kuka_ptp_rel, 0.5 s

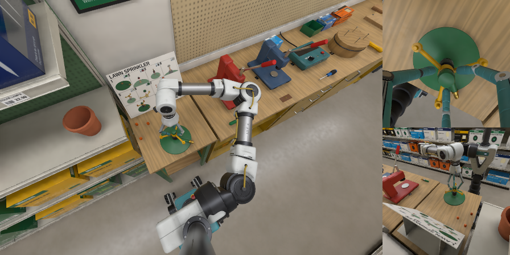R joints 106 44 -86 110 -78 98 -23, 440 -112 121, 0 0 -100, 0 -100 0, 44, tips 0 -29 199, 24 14 199, -25 14 199. Torso joints 303. Camera 94 -37 906, 37 -20 -91, -48 -88 0

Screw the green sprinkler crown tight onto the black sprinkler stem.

PTP_REL {A1 -1.86, A2 -0.27, A3 2.57, A4 0.10, A5 -1.13, A6 1.59, A7 -52.64}
GRIP(44.1)
